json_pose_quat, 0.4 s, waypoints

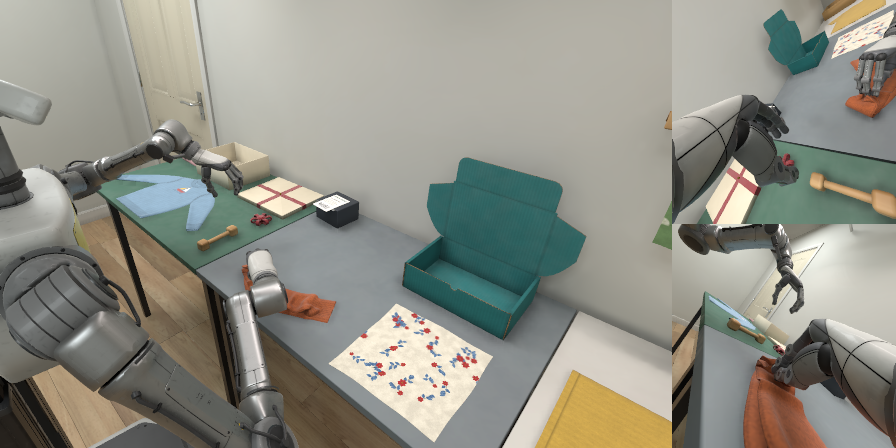R 499 63 33, 24 63 -74, 27 69 67, 0, tips 18 45 135, 26 51 135, 9 55 137, -11 51 132. L 543 324 173, 14 -11 -98, -78 60 -18, 56, tips 13 -14 134, 24 -86 135, 7 -87 135, -11 -87 132. Base. Camera 131 -784 724, 53 68 -51, 79 -61 1
{"right": {"position": [0.499, 0.063, 0.033], "rotation": [0.063, 0.170, 0.917, 0.355], "gripper": 0.000, "thumb": [0.018, 0.045, 0.135], "index": [0.026, 0.051, 0.135], "middle": [0.009, 0.055, 0.137], "ring": [-0.011, 0.051, 0.132]}, "left": {"position": [0.543, 0.324, 0.173], "rotation": [0.039, -0.441, 0.893, -0.079], "gripper": 0.056, "thumb": [0.013, -0.014, 0.134], "index": [0.024, -0.086, 0.135], "middle": [0.007, -0.087, 0.135], "ring": [-0.011, -0.087, 0.132]}, "base": [0.000, 0.000, 0.000]}

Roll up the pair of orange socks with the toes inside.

{"right": {"position": [0.500, 0.066, 0.039], "thumb": [0.016, 0.038, 0.134], "index": [0.025, 0.065, 0.136], "middle": [0.007, 0.070, 0.136], "ring": [-0.011, 0.071, 0.133]}, "left": {"index": [0.025, -0.087, 0.135], "middle": [0.006, -0.088, 0.135], "ring": [-0.011, -0.088, 0.132]}}
